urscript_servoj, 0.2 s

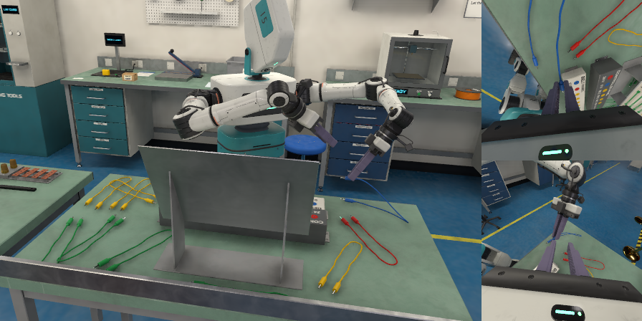R joints 92 29 -68 82 -63 71 -34, 515 32 299, 2 77 -64, 100 -2 0, 30. L joints 106 44 -110 78 -45 79 74, 494 177 137, -20 -50 -84, 76 -62 19, 13. Torso joints 355. Base. Camera 1451 -747 725, -82 41 -39, 43 90 3
servoj([1.6105, 0.5064, -1.1848, 1.4378, -1.1079, 1.2424, -0.5933]) # right
rq_move(195) # right
servoj([1.8414, 0.7663, -1.9253, 1.3577, -0.7772, 1.3864, 1.2864]) # left
rq_move(230) # left
set_torso([0.355])
set_base([0.000, 0.000, 0.0000])

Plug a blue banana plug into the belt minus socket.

servoj([1.6116, 0.5026, -1.1855, 1.4348, -1.1088, 1.2420, -0.5924]) # right
rq_move(116) # right
servoj([1.9674, 0.8708, -1.8933, 1.5208, -0.7823, 1.2882, 1.4088]) # left
rq_move(255) # left
